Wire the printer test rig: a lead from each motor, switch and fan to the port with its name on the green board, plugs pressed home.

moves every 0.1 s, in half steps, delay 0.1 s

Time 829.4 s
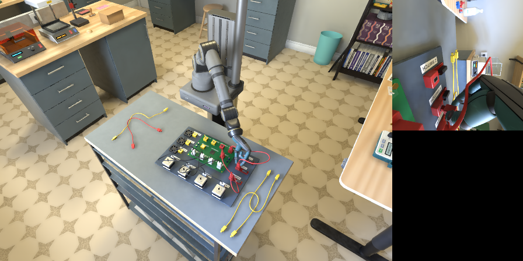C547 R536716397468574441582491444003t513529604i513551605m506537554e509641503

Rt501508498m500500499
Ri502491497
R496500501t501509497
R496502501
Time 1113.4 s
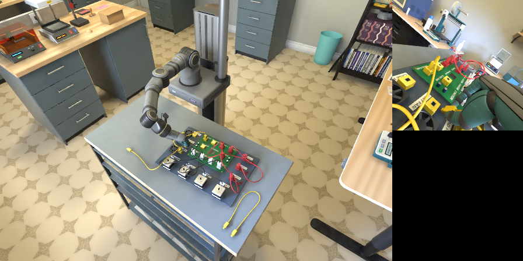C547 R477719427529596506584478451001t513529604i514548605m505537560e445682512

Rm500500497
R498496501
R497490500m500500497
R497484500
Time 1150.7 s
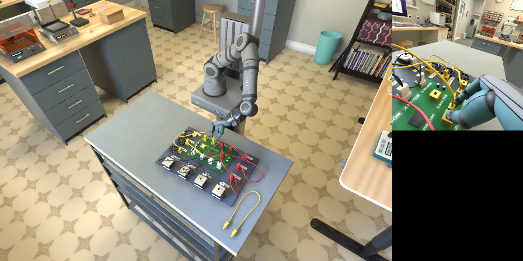C547 R511715433470586458419501559001t513530604i513549606m506537553e552638507

R496498495531502475500t501512496i502488496
R496498495531504475500
R493498495531504475500t500510497i501490497
R493498495532502477500t500508498i500491497
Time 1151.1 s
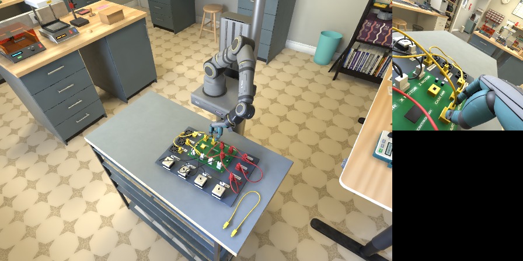C547 R511715432485597479420500560000t513530604i515548606m506537553e545639499

R493500495532502477500t500507498i500493497
R495500497528502477500t501505499i501494498
R496500498520502484500i501495499m500500501
Rt501506498i501494498m500500502
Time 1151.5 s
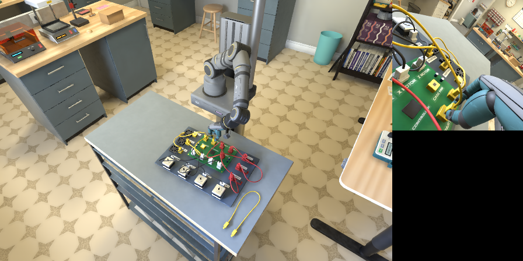C547 R511715432496600496421500562000t513530604i513548605m506537553e542642494

Rt500505498i500494498
Rt500506498i501493497
Rt500508497i501491497
Rt500505499i501494499
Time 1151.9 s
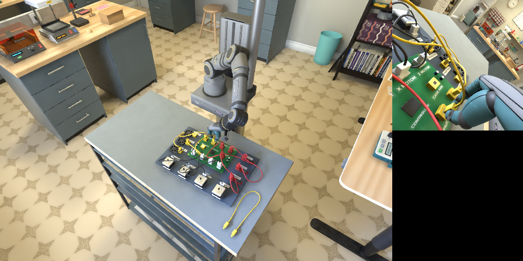C547 R511715432500600500421500562001t513529604i513549605m506537554e541643492

Rt500506499m500500501
R498500501500502500500i501494498
Rt500507498i501492497
R496502501500504500500t500509497i501491497m500500499
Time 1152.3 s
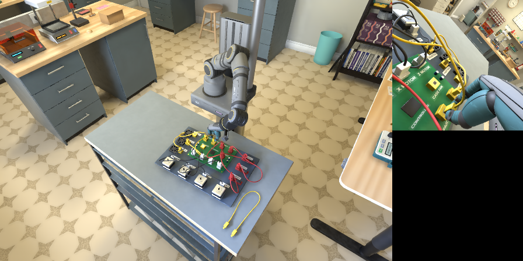C547 R511715432500600500422500562001t513529605i513549606m506537555e541643492

R496502501t501510497i502490497m500500498
R496504501t501511496i502489496
R498504501t501512496i502487495
R498506501
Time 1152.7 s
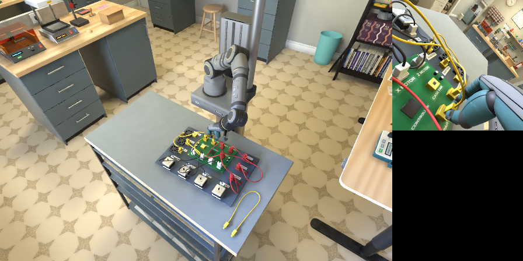C547 R511715432500600500423500563001t513530604i514549606m506537554e541643492

R498506501m500500499
R498506501
R498506501
R497506500
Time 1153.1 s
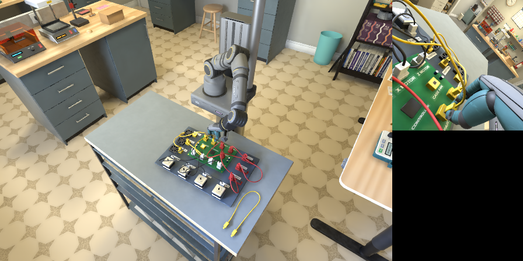C547 R511715432500600500423500563001t513530604i513548606m506537553e541643492

R497506500
hold
hold
R498506501500502500500
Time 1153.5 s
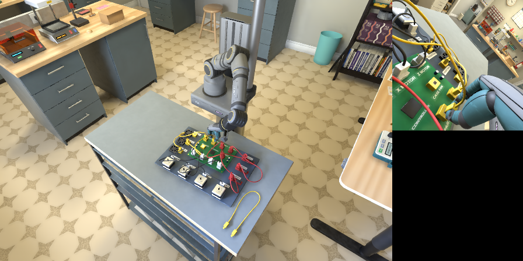C547 R511716432500600500423500563001t513530604i513548605m506537553e541644492

R498506501500504500500
R500506500500506500500
R500506500500506500500
hold
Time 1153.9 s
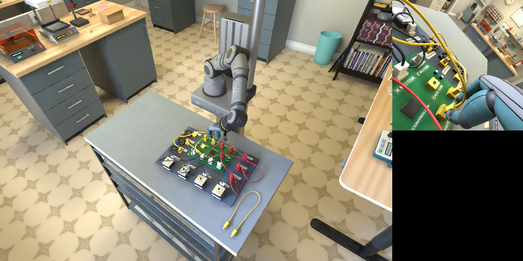C547 R511716432500600500424500565001t513530604i513548606m506537553e541644491

hold
hold
R497508500
hold
hold
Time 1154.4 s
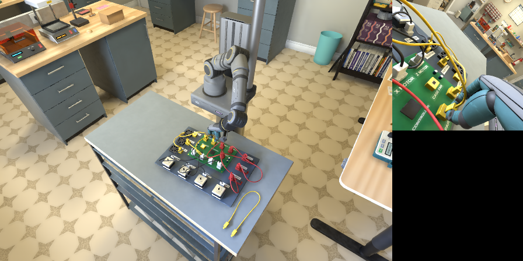C547 R511716432500600500425500566001t512530604i513548605m506537553e540644491

hold
hold
Rt503517493i503483493
R500508500t503518493
